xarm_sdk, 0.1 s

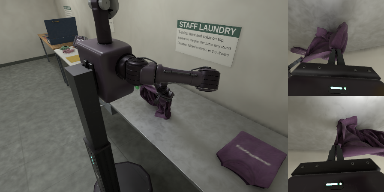R 418 -107 1036, 55 15 -82, -26 97 1, 4. L 425 219 1042, 47 -43 -77, 67 74 0, 5. Base. Camera -318 -756 1693, 52 66 -54, 77 -64 -4
right.set_servo_cartesian([417.9, -106.5, 1035.9, 179.5, 34.8, -165.4])
right.set_gripper_position(32)
left.set_servo_cartesian([424.5, 219.1, 1042.4, -179.8, 39.9, 137.7])
left.set_gripper_position(42)
base.move(0.0, 0.0, 0.0)

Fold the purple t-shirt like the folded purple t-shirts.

right.set_servo_cartesian([417.8, -106.9, 1035.9, 179.5, 34.9, -165.5])
right.set_gripper_position(41)
left.set_servo_cartesian([425.1, 223.3, 1043.6, -179.7, 39.9, 132.2])
left.set_gripper_position(34)
